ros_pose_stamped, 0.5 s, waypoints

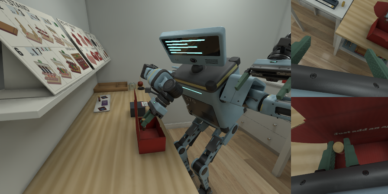R 575 93 149, 64 -19 -75, -28 -96 0, 18. L 285 375 338, 74 0 -67, -4 -100 -5, 110. Base. Camera 812 566 478, -44 -83 -35, -88 47 -1
right_pose: {position: {x: 0.5748, y: 0.0932, z: 0.1491}, orientation: {x: 0.925, y: -0.129, z: 0.353, w: 0.051}}
right_gripper: {position: 0.0184}
left_pose: {position: {x: 0.2848, y: 0.3752, z: 0.3380}, orientation: {x: -0.914, y: 0.030, z: -0.405, w: 0.012}}
left_gripper: {position: 0.1100}
base: {forward: 0.0000, left: 0.0000, turn_left: 0.000}

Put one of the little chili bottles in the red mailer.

right_pose: {position: {x: 0.5805, y: 0.0923, z: 0.1019}, orientation: {x: 0.925, y: -0.128, z: 0.353, w: 0.052}}
right_gripper: {position: 0.0160}
left_pose: {position: {x: 0.2847, y: 0.3753, z: 0.3379}, orientation: {x: -0.914, y: 0.030, z: -0.405, w: 0.012}}
base: {forward: -0.0001, left: -0.0001, turn_left: 0.000}
